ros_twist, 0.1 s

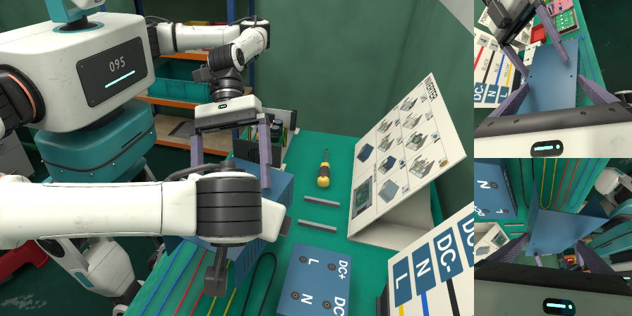R 483 -159 194, -27 67 -69, -96 -12 26, 128. L 454 -107 192, 29 -66 -69, -95 -12 -29, 128. Base. Camera 647 -531 579, -32 76 -57, 93 37 -3

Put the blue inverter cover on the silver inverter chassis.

right_twist: {linear: {x: -0.007, y: 0.206, z: -0.003}, angular: {x: 0.05, y: -0.02, z: -0.06}}
right_gripper: {position: 0.128}
left_twist: {linear: {x: -0.007, y: 0.213, z: 0.002}, angular: {x: 0.00, y: -0.04, z: -0.06}}
left_gripper: {position: 0.128}
cmd_vel: {linear: {x: 0.000, y: 0.000}, angular: {z: 0.00}}
